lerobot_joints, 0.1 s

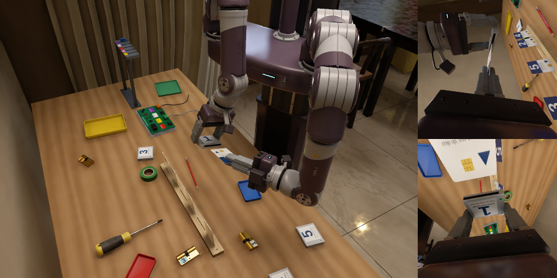R joints -44 40 25 100 139 -30 17, 354 -9 225, 13 -34 -93, 90 -36 26, 69. L joints 27 81 9 92 -108 -88 71, 402 126 243, 15 -99 -2, 30 6 -95, 4. Torso joints 904. Base. Camera 948 527 868, -58 -51 -63, -66 76 -1
{"right_j1.pos": -43.8, "right_j2.pos": 39.9, "right_j3.pos": 24.7, "right_j4.pos": 100.2, "right_j5.pos": 138.7, "right_j6.pos": -30.2, "right_j7.pos": 16.7, "right_grip.pos": 74, "left_j1.pos": 26.9, "left_j2.pos": 80.8, "left_j3.pos": 8.6, "left_j4.pos": 92.1, "left_j5.pos": -108.1, "left_j6.pos": -88.5, "left_j7.pos": 70.9, "left_grip.pos": 4, "t1.pos": 904.3, "forward.pos": 0.0, "left.pos": 0.0, "turn_left.pos": 0.0}

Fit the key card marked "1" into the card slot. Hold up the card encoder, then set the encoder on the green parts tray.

{"right_j1.pos": -43.9, "right_j2.pos": 39.9, "right_j3.pos": 24.6, "right_j4.pos": 100.1, "right_j5.pos": 138.9, "right_j6.pos": -30.3, "right_j7.pos": 16.5, "right_grip.pos": 63, "left_j1.pos": 24.8, "left_j2.pos": 80.5, "left_j3.pos": 9.9, "left_j4.pos": 93.7, "left_j5.pos": -106.0, "left_j6.pos": -87.8, "left_j7.pos": 68.8, "left_grip.pos": 0, "t1.pos": 904.3, "forward.pos": 0.1, "left.pos": -0.1, "turn_left.pos": 0.0}
